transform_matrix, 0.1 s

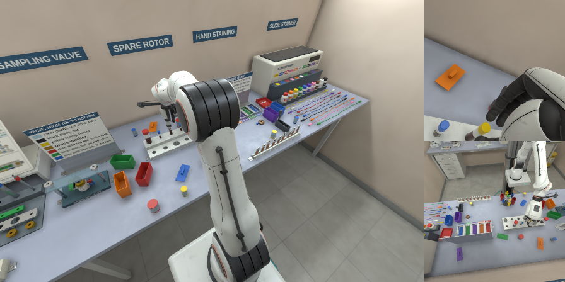R 749 -68 127, 0 0 -100, 94 -35 0, 32, tips 31 40 177, 30 91 178, 6 95 178, -14 57 94, -31 55 84. Base. Head -32 45. Camera 12 113 702, 60 -37 -70, -52 -85 0
matrix: 0.347 0.938 -0.001 0.749 0.938 -0.347 0.001 -0.068 0.000 -0.002 -1.000 0.127; gripper: 0.032; thumb: 0.031 0.040 0.177; index: 0.030 0.091 0.178; middle: 0.006 0.095 0.178; ring: -0.014 0.057 0.094; little: -0.031 0.055 0.084
base: 0.000 0.000 0.000
head: -0.551 0.781

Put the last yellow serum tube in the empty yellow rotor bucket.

matrix: 0.347 0.938 -0.001 0.749 0.938 -0.347 0.001 -0.068 0.001 -0.001 -1.000 0.123; index: 0.030 0.092 0.178; little: -0.030 0.056 0.084
